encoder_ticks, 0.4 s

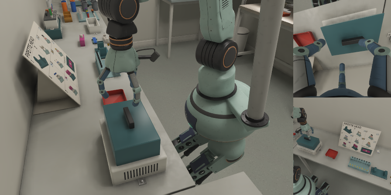R joints -30 -2 111 -7 61 -25, 330 179 215, 1 -1 -100, 54 84 0, 94, tips 0 -55 147, 48 27 146, -48 27 146. Torso joints 192. Base. Camera 352 721 587, -13 -80 -59, -99 16 0
1711,2030,3316,1974,2741,1761,94,0,-55,147,48,27,146,-48,27,146,192,0,0,2048

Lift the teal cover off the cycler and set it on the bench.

1691,2043,3306,1970,2743,1971,68,0,-43,147,36,21,146,-36,21,146,192,0,0,2048
